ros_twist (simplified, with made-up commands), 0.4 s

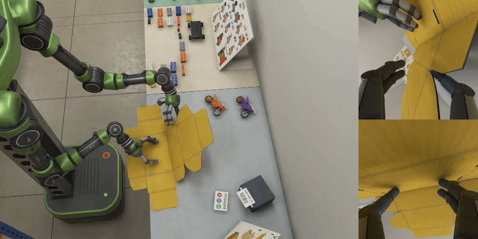R 510 -124 822, 77 3 -64, 2 100 8, 79, tips 0 -48 146, 12 49 146, -12 48 147. L 614 -11 887, -2 -94 -33, 53 27 -81, 53, tips 0 35 146, 12 -34 146, -12 -34 146. Base. Camera 611 -850 2419, 2 49 -87, 100 -8 -3

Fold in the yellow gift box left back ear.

right_twist: {linear: {x: 0.000, y: 0.000, z: 0.000}, angular: {x: 0.00, y: 0.00, z: 0.00}}
right_gripper: {position: 0.079}
right_thumb: {thumb_x: 0.000, thumb_y: -0.003, thumb_z: 0.000}
right_index: {index_x: 0.000, index_y: -0.003, index_z: -0.001}
right_middle: {middle_x: 0.000, middle_y: 0.000, middle_z: 0.000}
left_twist: {linear: {x: 0.000, y: 0.006, z: -0.001}, angular: {x: 0.00, y: 0.01, z: 0.00}}
left_gripper: {position: 0.052}
left_thumb: {thumb_x: 0.000, thumb_y: 0.000, thumb_z: 0.000}
left_index: {index_x: 0.000, index_y: 0.000, index_z: 0.000}
left_middle: {middle_x: 0.000, middle_y: 0.000, middle_z: 0.000}
cmd_vel: {linear: {x: 0.000, y: 0.000}, angular: {z: 0.000}}
